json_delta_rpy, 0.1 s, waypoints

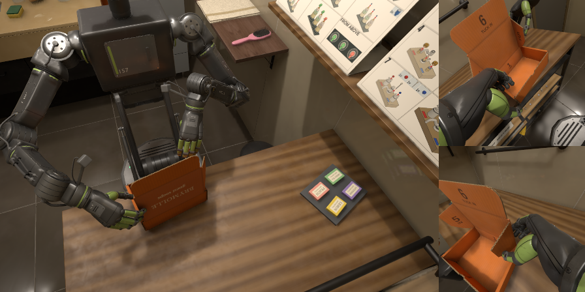R 566 -116 974, -23 63 -74, 94 34 0, 46, tips 15 16 124, 21 77 125, 4 75 126, -12 76 121, -28 77 109. L 388 75 957, -8 -21 -97, -93 37 -1, 55, tips 15 -13 124, 21 -83 126, 4 -83 125, -13 -82 122, -27 -85 109. Base. Camera 963 -26 1734, -55 23 -81, 35 93 3

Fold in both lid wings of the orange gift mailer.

{"right": {"position": {"x": -44.1, "y": -29.0, "z": -4.0}, "rotation": {"roll": -6.7, "pitch": -2.4, "yaw": 5.6}, "grip": 0.55, "thumb": {"thumb_x": 0.0, "thumb_y": -3.1, "thumb_z": -0.2}, "index": {"index_x": 0.0, "index_y": 3.5, "index_z": 0.0}, "middle": {"middle_x": 0.0, "middle_y": 5.0, "middle_z": 0.0}, "ring": {"ring_x": 0.0, "ring_y": 5.0, "ring_z": 0.0}, "little": {"little_x": 0.1, "little_y": 5.8, "little_z": 0.0}}, "left": {"position": {"x": -14.5, "y": 51.5, "z": 10.9}, "rotation": {"roll": -5.6, "pitch": 3.0, "yaw": 6.4}, "grip": 0.52, "thumb": {"thumb_x": 0.0, "thumb_y": -4.4, "thumb_z": 0.0}, "index": {"index_x": 0.0, "index_y": 1.9, "index_z": 0.0}, "middle": {"middle_x": 0.0, "middle_y": 1.4, "middle_z": 0.0}, "ring": {"ring_x": 0.0, "ring_y": 1.5, "ring_z": 0.0}, "little": {"little_x": 0.0, "little_y": 2.0, "little_z": 0.0}}, "base": {"forward": 0.0, "left": -0.1, "turn_left": 0.0}}
